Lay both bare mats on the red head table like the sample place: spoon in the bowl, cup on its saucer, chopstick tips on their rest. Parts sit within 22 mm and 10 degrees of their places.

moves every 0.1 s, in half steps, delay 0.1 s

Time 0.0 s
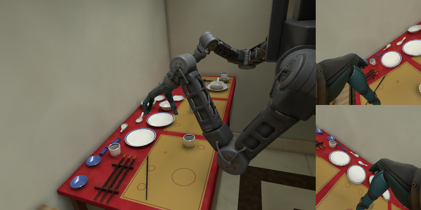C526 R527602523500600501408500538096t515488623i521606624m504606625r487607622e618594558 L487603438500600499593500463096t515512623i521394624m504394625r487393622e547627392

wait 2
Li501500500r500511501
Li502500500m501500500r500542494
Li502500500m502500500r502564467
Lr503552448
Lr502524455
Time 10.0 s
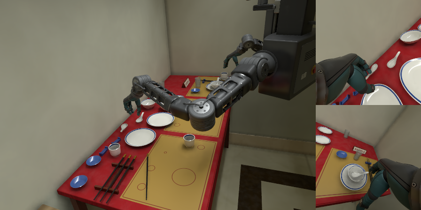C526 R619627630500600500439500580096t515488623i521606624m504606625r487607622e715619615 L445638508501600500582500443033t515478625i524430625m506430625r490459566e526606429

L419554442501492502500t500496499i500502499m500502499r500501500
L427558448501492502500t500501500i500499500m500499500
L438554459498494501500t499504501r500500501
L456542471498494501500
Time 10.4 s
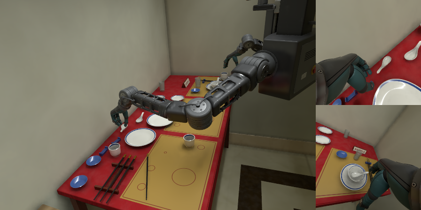C526 R619627630500600501439500580096t515488623i521606624m504606625r487607622e715619615 L429648496500600501585500448025t515473624i524433625m506433624r490460566e524606433

L472524483
L487512491
hold
hold
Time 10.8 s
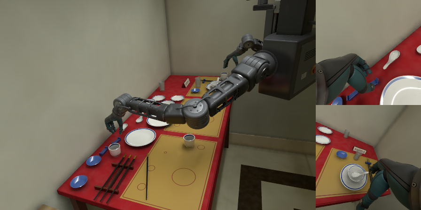C526 R619627630500600501439500580096t515488623i521606624m504606625r487607622e715619615 L422654492500600500587500450030t515475624i524431625m506431625r490460566e523609438

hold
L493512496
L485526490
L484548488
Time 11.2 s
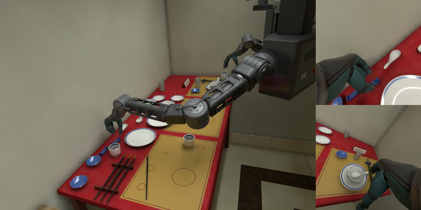C526 R619627630500600500439500580096t515488623i521606624m504606625r487607622e715619615 L421656491500600500587500450030t515475624i524431625m506431625r490460566e522609438

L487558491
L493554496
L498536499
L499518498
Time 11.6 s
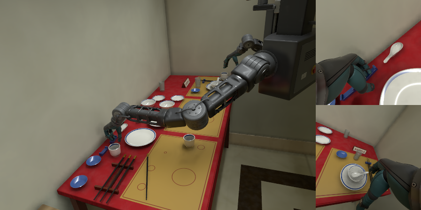C526 R619627630500600501439500580096t515488623i521606624m504606625r487607622e715619615 L419665489500600500587500450028t515475624i523433625m506432624r490460566e522613443

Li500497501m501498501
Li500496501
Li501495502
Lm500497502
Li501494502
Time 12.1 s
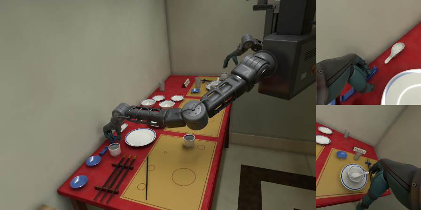C526 R618627630500600500439500580096t515488623i521606624m504606625r487607622e715619615 L418665489499600501587502451028t515476624i524433625m507432625r490460566e522613443

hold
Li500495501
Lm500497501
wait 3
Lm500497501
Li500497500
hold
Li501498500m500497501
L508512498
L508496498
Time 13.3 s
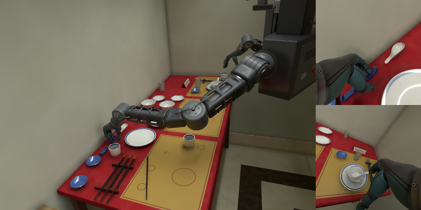C526 R618627630500600501439500580096t515488623i521606624m504606625r487607622e715619615 L418665489498600501587502451031t515476624i524429625m506431625r490460566e522613443

L506476498498498499500m500497502
L501454502500496500500i500501500e496474485
L493442506503490503500i499502500m500501500e496474485
L487454512504480507500i499503500m500503499
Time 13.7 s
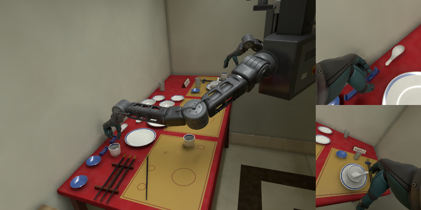C526 R619627630500600501439500580096t515488623i521606624m504606625r487607622e715620615 L419661489499600500587501452033t515476624i524428626m506428627r490460566e522611441

L486472516505472509500
L487490518503472510500
L488494516503476510500
L491496511502482508500
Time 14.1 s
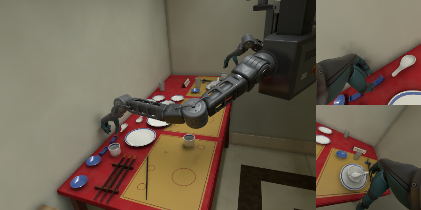C526 R619627630500600501439500580096t515488623i521606624m504606625r487607622e715619615 L416654493492600502594508468030t515476624i524431626m506430626r490460566e522609440

L493498506501488504500
hold
hold
hold
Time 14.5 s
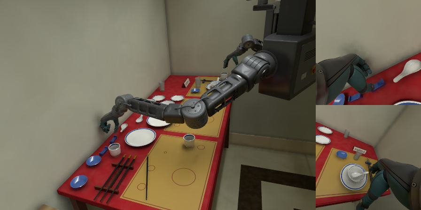C526 R619627630500600501439500580096t515488623i521606624m504606625r487607622e715619615 L414653494490599503596511475030t515476624i524431626m506430626r490460566e521611442

hold
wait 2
Le497482490
Le494466485
L500498500e493452481
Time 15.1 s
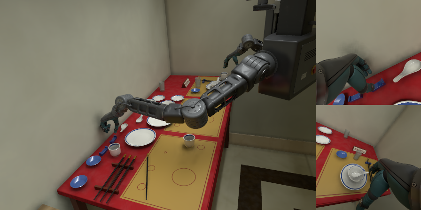C526 R619627630500600501439500580096t515488623i521606624m504606625r487607622e715620615 L414653494490599503596511475030t515476624i524431626m506430626r490460566e521610441

Le492452486
Le491456490
Le492462494
Le495466495
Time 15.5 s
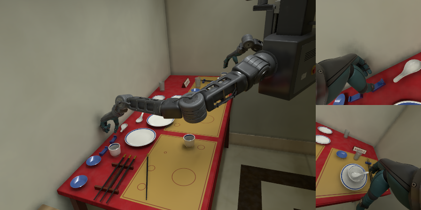C526 R619627630500600501439500580096t515488623i521606624m504606625r487607622e715620615 L414653494490599502596511475030t515476624i524431626m506430626r490460566e519600438

Le495470497
L499500502e494474502
Le498480501
Le498482501
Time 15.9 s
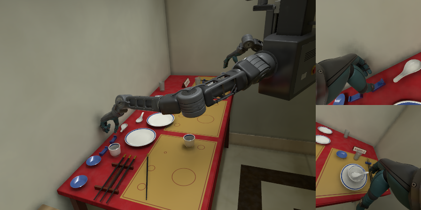C526 R619627630500600500439500580096t515488623i521606624m504606625r487607622e715620615 L414653494490599503596511475030t515476624i524431626m506430626r490460566e518594438

Le496482501
L500498500
Le496482501
L501498502
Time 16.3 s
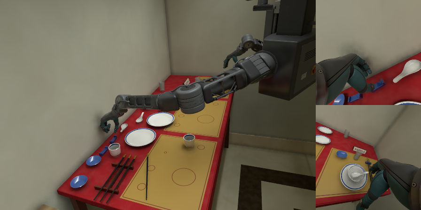C526 R619627630500600500439500580096t515488623i521606624m504606625r487607622e715620615 L414654494490599503596511475030t515476624i524431626m506430626r490460566e517591438

L499498502501500502500e498482501
L501502502e498486501
L500498500e496482501
Le498486501
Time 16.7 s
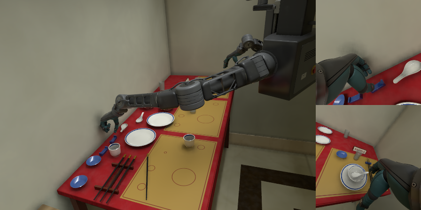C526 R619627630500600501439500580096t515488623i521606624m504606625r487607622e715620615 L414653494489599503596511475030t515476624i524431626m506431626r490460566e517588439

hold
L500500500e498490501
Le497488503
hold
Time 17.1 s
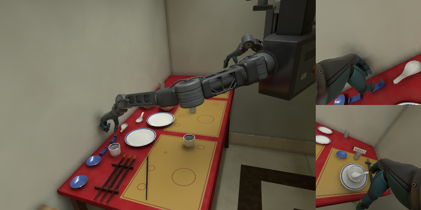C526 R619627630500600500439500580096t515488623i521606624m504606625r487607622e715620615 L414653494489599503596511475030t515476624i524431626m506431626r490460566e517586439

Re500500500 Le497488505
L499500498
hold
L499500498498500501500e498494501
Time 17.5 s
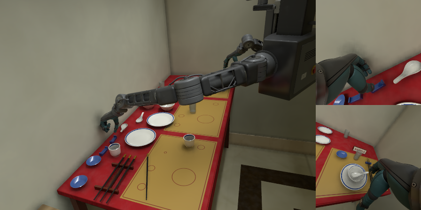C526 R619627630500600500439500580096t515488623i521606624m504606625r487607622e715620615 L414653494489599504596511475030t515476624i524431626m506431626r490460566e516583439

Le498494501
hold
hold
hold
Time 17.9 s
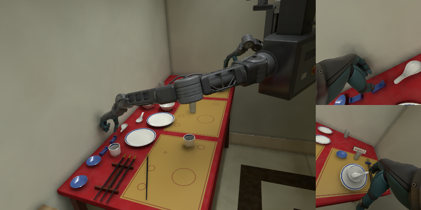C526 R619627630500600500439500580096t515488623i521606624m504606625r487607622e715620615 L414653494489599503596511475030t515476624i524431626m506431626r490460566e516582440

L501516498
L503534497499500498500
L503556497
L501564498501500498500
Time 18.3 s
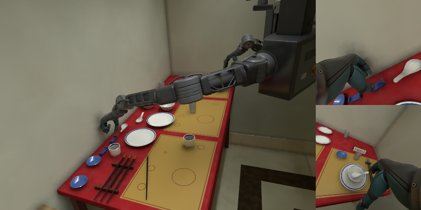C526 R619627630500600501439500580096t515488623i521606624m504606625r487607622e715620615 L415656493490599503596511475030t515476624i524431626m506431626r490460566e516583440

L501556498
L502538499
L501518502
hold
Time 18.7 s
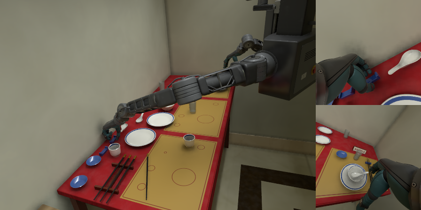C526 R619627630500600501439500580096t515488623i521606624m504606625r487607622e715620615 L415667493491600503596510475030t515476624i524431626m506431626r490460566e515585444

hold
hold
L499502498t500495500i500506500m500506500
hold
Lt500495500i500506500m500506500
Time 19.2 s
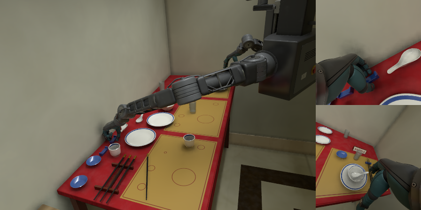C526 R619627630500600500439500580096t515488623i521606624m504606625r487607622e715620615 L415668493491600503596510475028t515475624i524432626m506432626r490460566e514586444

Lt500495500i500506500m500506500
Lt500496500i500506500m500506500
Lt500495500i500506500m500507500
Lt500496499i500502499m500502499
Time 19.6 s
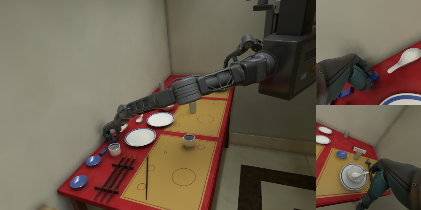C526 R619627630500600500439500580096t515488623i521606624m504606625r487607622e715620615 L415668493491600503596510475016t515470625i524439626m506438626r490460566e514586444

Lt501492497i499503498m500503497r500500498
Lt501487495i499505497m499505496r500500497
L501500502t501487496
L499486502i499506498r500500497
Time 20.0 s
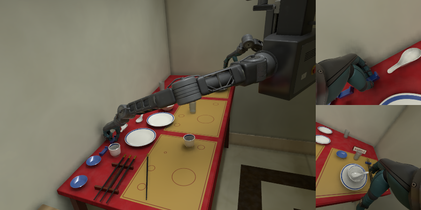C526 R619627630500600500439500580096t515488623i521606624m504606625r487607622e715620615 L415668493491600503596510475014t515469624i524440625m507440625r490460564e514586444

L501468502r500500497
L502452501
L507448502r500499497
L510458505
